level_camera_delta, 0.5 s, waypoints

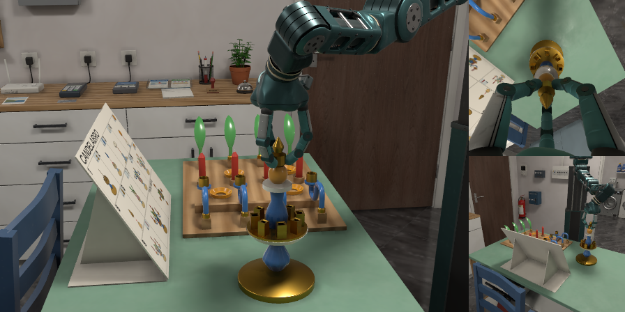R 76 314 910, 0 100 0, 39 0 -92, 21, tips 0 -19 152, 16 9 152, -17 10 152. Base. Camera 571, 0 32 95, 100 1 0

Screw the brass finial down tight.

R499499499500484500506t500497499i502502500m497502500 B500500500
